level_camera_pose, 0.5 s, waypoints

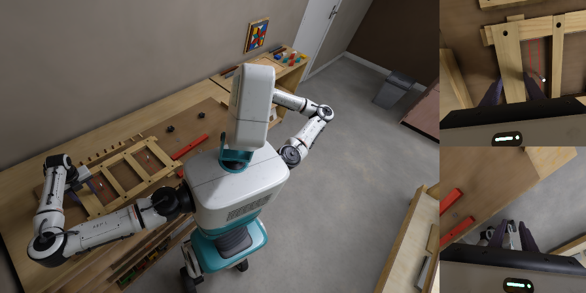R 247 828 832, 0 100 0, 100 0 2, 35. L -487 944 464, 2 100 3, 71 -4 70, 57. Base. Camera 984, 8 76 65, 99 -11 0
R562707458500600500600500502035 L378736366502600503571496570057 B500500500

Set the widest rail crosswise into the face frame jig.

L378737366500600500571500570047
